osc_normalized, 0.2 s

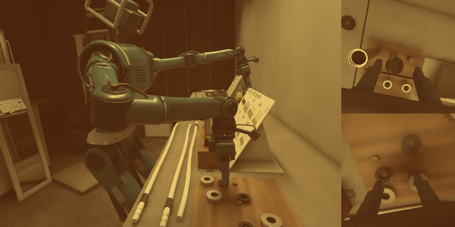R 443 -314 63, 0 1 -100, 1 -100 -1, 54. L 650 381 250, 26 0 -97, 0 -100 0, 56. Base. Camera 394 -874 388, -18 96 -23, 98 16 -7

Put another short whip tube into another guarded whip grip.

[0.000, 0.000, 0.000, 0.000, 0.000, 0.000, 0.01, 0.007, 0.015, -0.123, 0.000, 0.000, 0.000, -0.01, 0.000, 0.000, 0.000]
